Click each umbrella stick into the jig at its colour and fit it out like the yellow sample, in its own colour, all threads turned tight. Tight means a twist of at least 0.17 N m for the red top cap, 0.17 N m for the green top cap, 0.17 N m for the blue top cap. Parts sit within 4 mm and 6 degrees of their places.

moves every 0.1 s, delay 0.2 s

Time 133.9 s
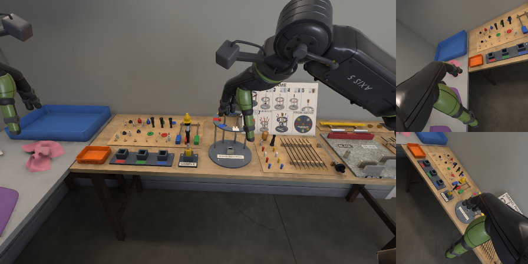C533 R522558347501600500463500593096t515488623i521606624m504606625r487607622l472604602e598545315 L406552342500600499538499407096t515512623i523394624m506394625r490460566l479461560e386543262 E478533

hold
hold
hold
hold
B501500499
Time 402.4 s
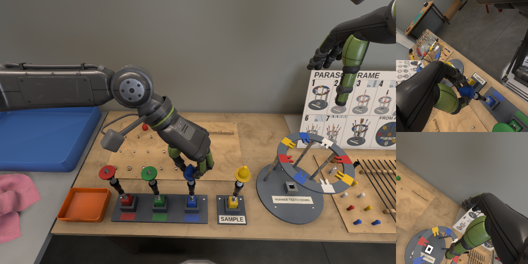C549 R563556333501600500499500600096t515488623i521606624m504606625r487607622l472604602e623541274 L494601309500600499406500533016t515470624i525439625m505438625r490457556l478458551e401544302 E500549

L499499498500470499500t500505500i499492500m500494500r500502504l500502504e494471488
L499498498500483499500i499494500m501495500l500501503
L499499499500493500500t499502500i499497500m501498500r500502507l501502506
Lr500501504l501500503
Lr500500504l500500503
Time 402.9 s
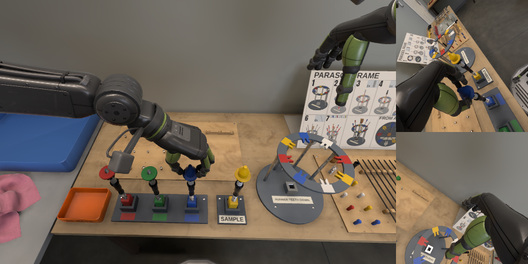C549 R563556333501600500499500600096t515488623i521606624m504606625r487607622l472604602e623541275 L494600308500600500400500497030t516476624i524430625m506431625r490458559l478460553e398534298 E500549

Lr500500502l500500502
Lr500500502
Lr500500502
Ll500500501
L500500499r500501501
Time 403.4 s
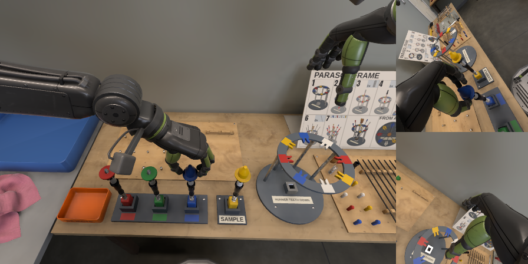C549 R563556333501600500499500600096t515488623i521606624m504606625r487607622l472604602e623541274 L494600308500600500400500496031t515477624i524430625m506431625r490459564l478460558e398534297 E500549

hold
Ll501501501
L499499498
hold
L499499499t500497500i500504500m500504500
L499499500500499500500
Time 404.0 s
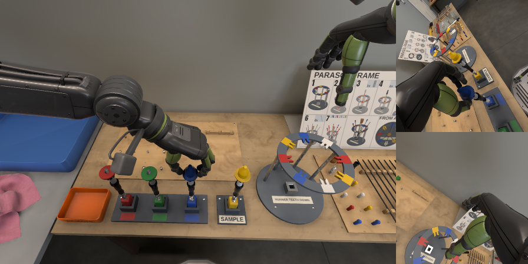C549 R563556333501600500499500600096t515488623i521606624m504606625r487607622l472604602e623541274 L494601308500600500400500496031t515477624i524430625m506431625r490460566l479461560e398534298 E500549

L499498500500498500500t500497500i500505500m500505500
L499498499500499500500t499497500i500505500m500505500
L499499499500501500500i500505500m500505500
Lt500497501i500505500m500499500
L499499499500499499500t500502500i500505500
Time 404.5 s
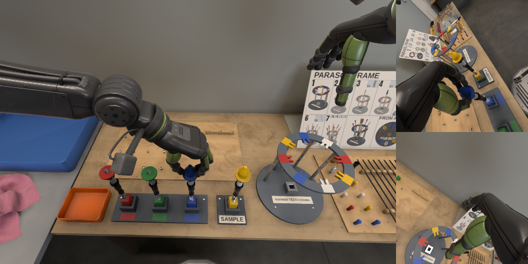C549 R563556333501600500499500600096t515488623i521606624m504606625r487607622l472604602e623541274 L494600308500600500400500494022t515473624i524436625m506436625r490460566l479461560e398534297 E500549

Lt501492498i499503499m500505498r500500499l500500499
Lt502482495i498507497m499510497r500500497l500500497
Lt501487497i499504498m500507498l501500497
Lt501485496i499506498m500507498r500500497
L499499499500501500500t501482494i499509497m500509496r500500497l501499497
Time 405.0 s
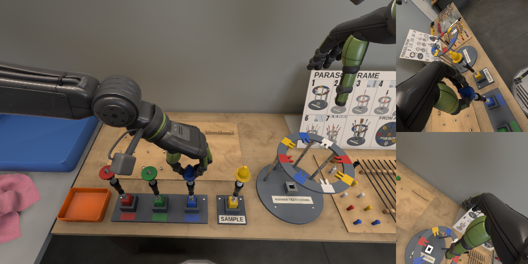C549 R563556333501600500499500600096t515488623i521606624m504606625r487607622l472604602e623541274 L494600308501600499400501494018t515472624i523439625m506438625r490460565l479461559e398534297 E500549

L499500499500507501500t502480493m499510496
L500500499500514500500t502479493i498511496m499512495r500500497l500500498
L500500499500518500500r500500497l500500498
L500500499500518500500t500479493l500500498
L500500498500518500500
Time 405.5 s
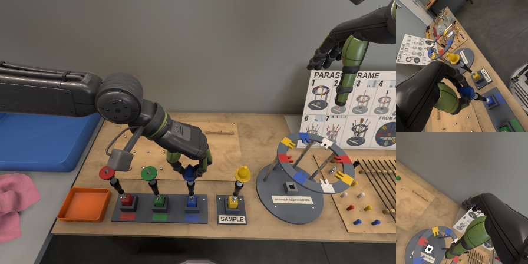C549 R563556333501600500499500600096t515488623i521606624m504606625r487607622l472604602e623541275 L494601308500600499400500504016t516470624i524439625m506438625r491460561l479460554e398536298 E500549

L500500498500517500500t498476492i498513496r499499498l500499499e507509507
L500500499500513500500t497473490i498514495m500512495l500499499
L500499499500509500500t496470488i498516494m500513494
L499500498500506500500t494471488r500498499l500499499
L499500498500504500500t493471488
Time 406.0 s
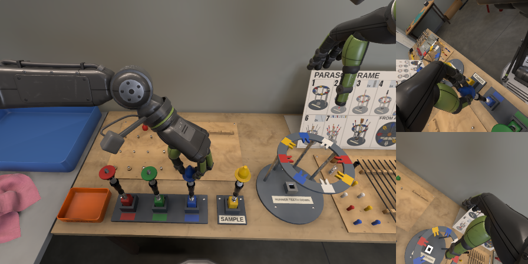C549 R563556333501600500499500600096t515488623i521606624m504606625r487607622l472604602e623541274 L495601308500600499406500534015t521470624i523439625m505440624r490460557l479460552e401542302 E500549

L499500499500503500500l500499499
L499500499500503500500
Lt491472488r500499499
hold
hold
